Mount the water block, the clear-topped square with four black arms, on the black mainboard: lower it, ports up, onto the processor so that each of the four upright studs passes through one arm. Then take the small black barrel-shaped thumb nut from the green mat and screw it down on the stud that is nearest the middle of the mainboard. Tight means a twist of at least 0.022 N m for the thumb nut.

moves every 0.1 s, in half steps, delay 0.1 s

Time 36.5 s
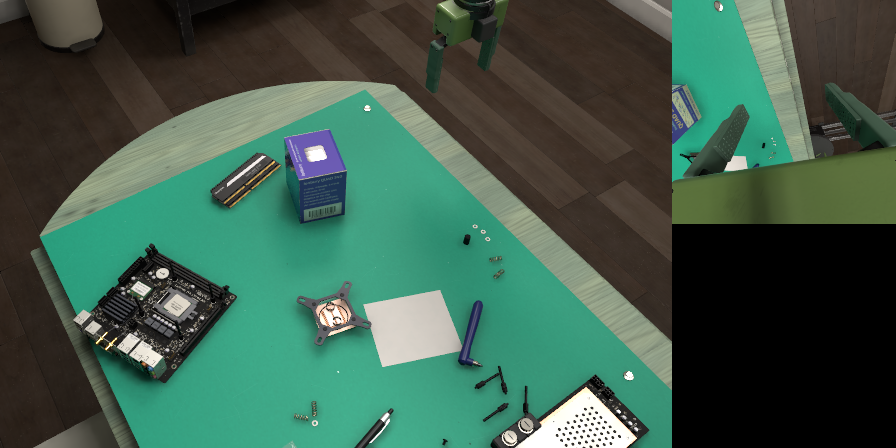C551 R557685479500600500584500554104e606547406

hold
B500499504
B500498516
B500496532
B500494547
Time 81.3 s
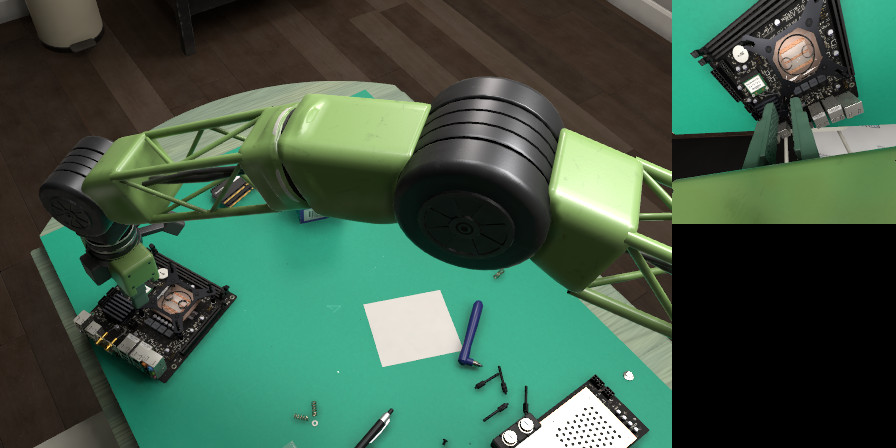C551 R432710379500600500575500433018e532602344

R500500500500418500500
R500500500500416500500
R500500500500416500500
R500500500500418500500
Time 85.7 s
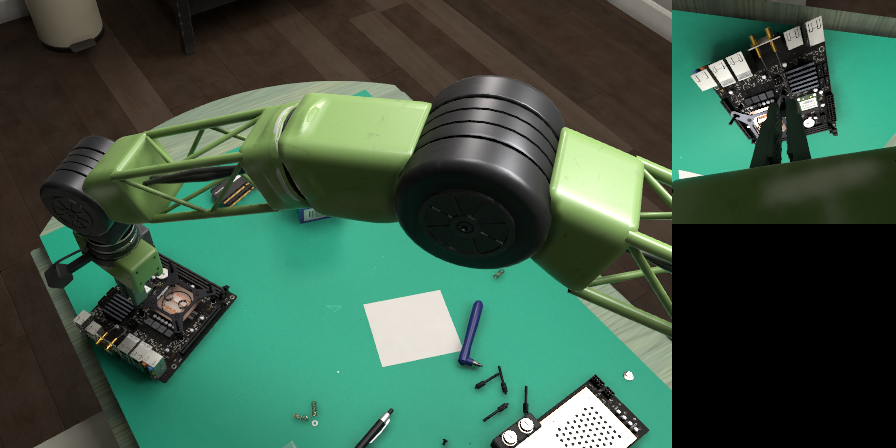C551 R432710380500600500425500566009e532602344

R500500500500582500500
R500500500500582500500
R500500500500582500500
R500500500500582500500
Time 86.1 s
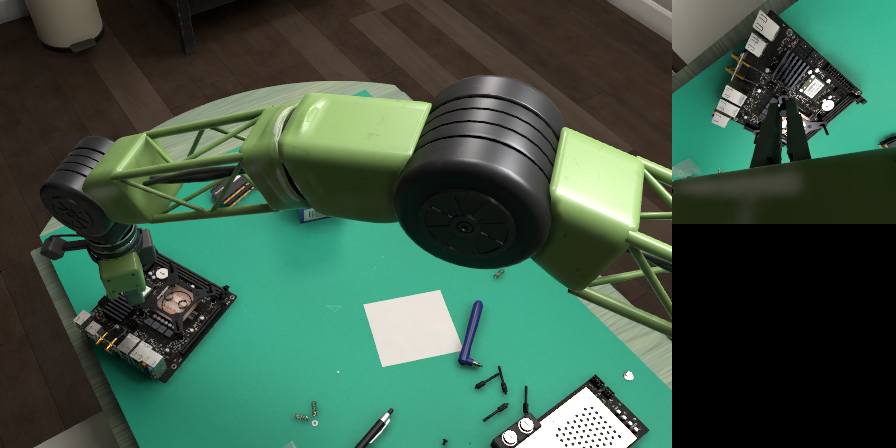C551 R432710380500600500476500597009e532601344

R500500500500584500500
R500500500500584500500
R500500500500582500500
R500500500500582500500
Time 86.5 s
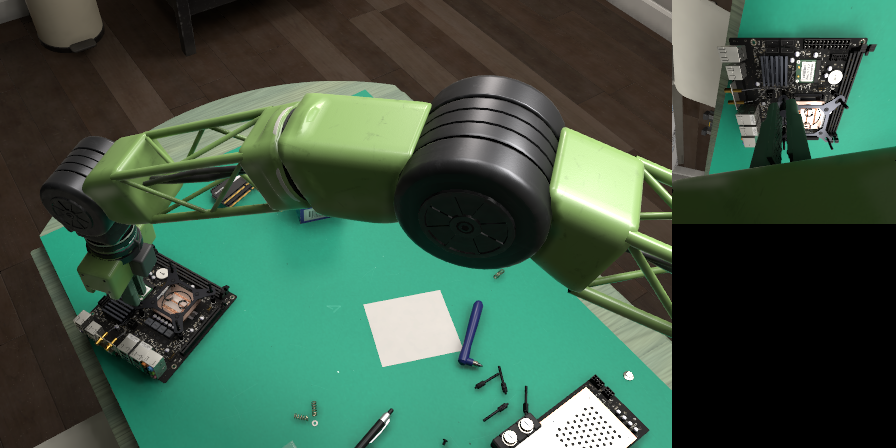C551 R432710379500600500536500593009e532601344

R500500500500582500500
R500500500500582500500
R500500500500582500500
R500500500500584500500
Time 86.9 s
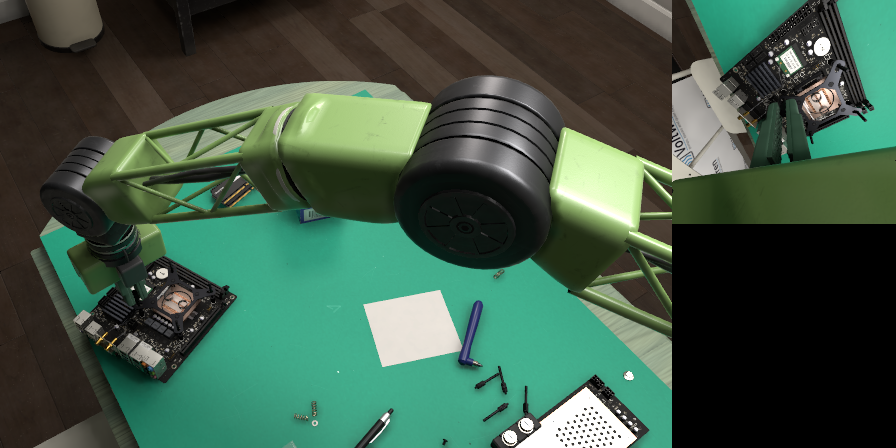C551 R432710379500600500583500556009e532601344

R502498501500584500500
R502498501500582500500
R500500500500582500500
R500500500500582500500
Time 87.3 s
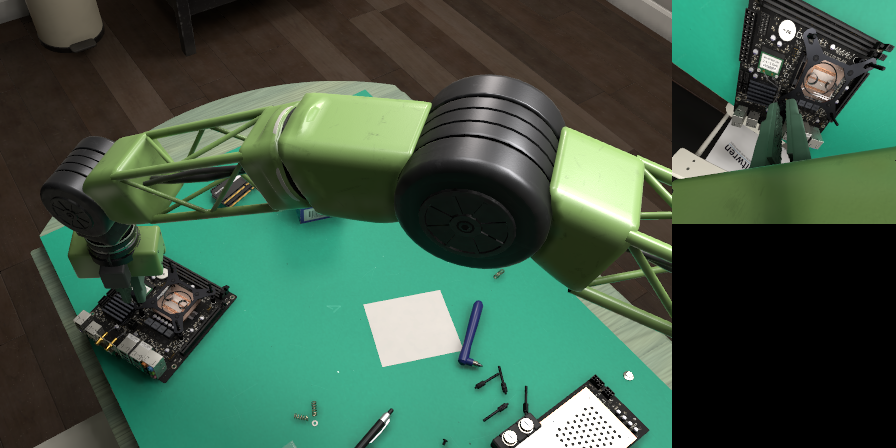C551 R432710379500600500600500498009e532601344

R500498500500582500500
R502498501500582500500
R502498501501584498500
R502498501501584498500
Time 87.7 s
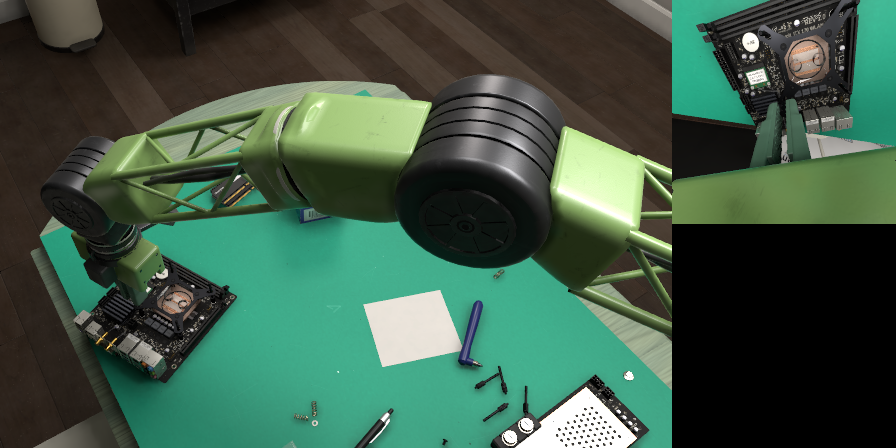C551 R432710379500600500581500441009e532601344

R500498500500582500500
R500498500500582500500
R500498500500582500500
R500498500500582500500
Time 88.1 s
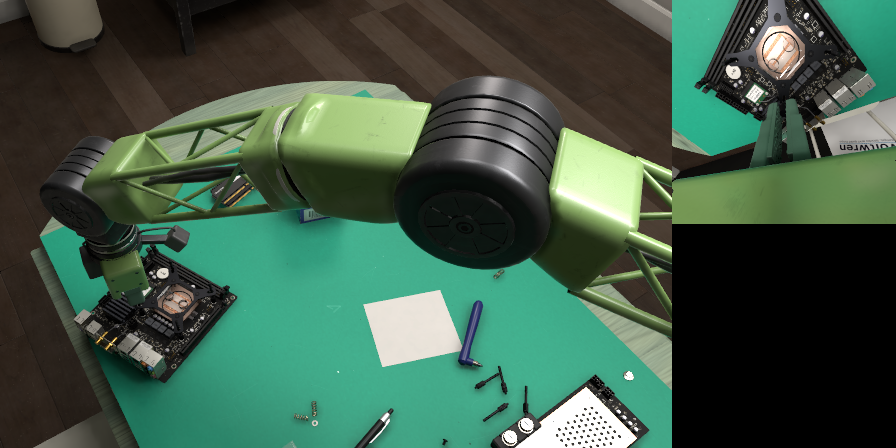C551 R432710380500600500533500405009e532602344

R500498500500562500500
R500498500500530500500
hold
hold
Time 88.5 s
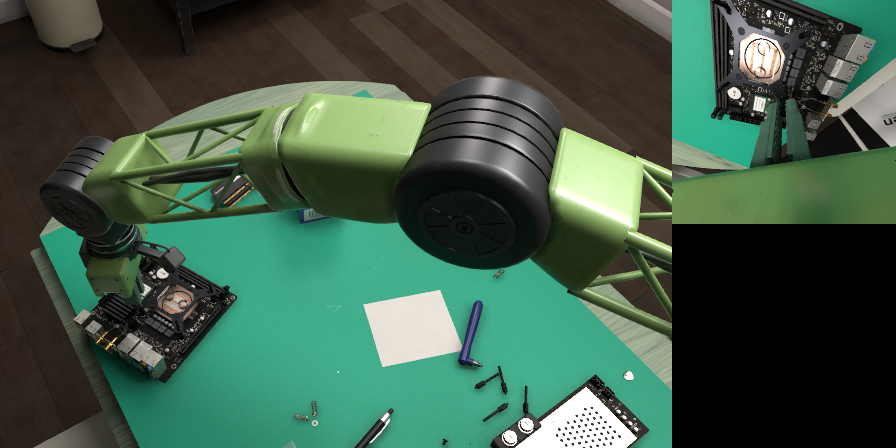C551 R432710380500600500497500400009e532602344

hold
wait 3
R500498500500500500510
hold
hold
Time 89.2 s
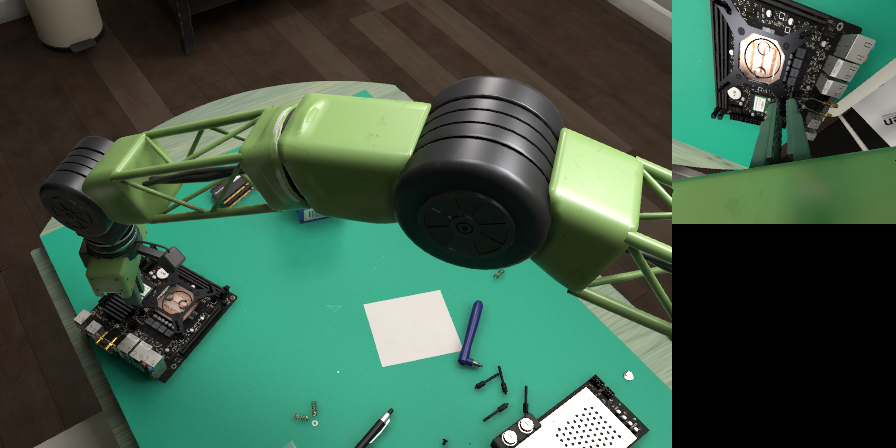C551 R432710380500600500497500400013e532602344

hold
R501500498500492500500
R501500498500462500500
R500500500500432500500
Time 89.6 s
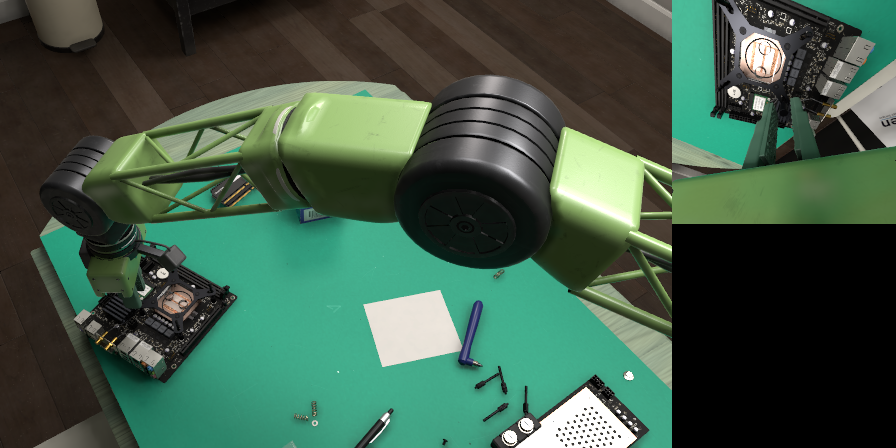C551 R432710379500600500503500400019e532601344

R500500500500420500500
R500500500500418500500
R500498500500418500500
R500500500500418500500
